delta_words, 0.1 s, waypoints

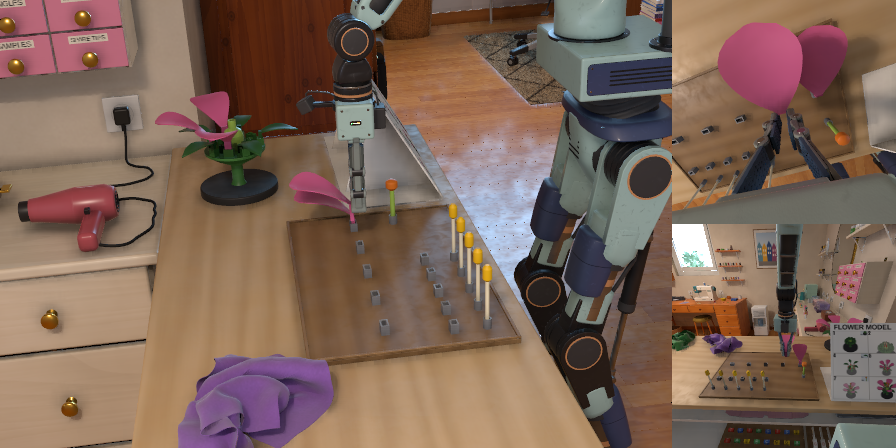R -5 646 1473, -1 100 -1, -3 1 100, 12. Base. Camera 1527, -3 42 90, 100 7 0

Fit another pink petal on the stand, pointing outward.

R left 15 up 17 away 21 cw 6 close 12 B500500500
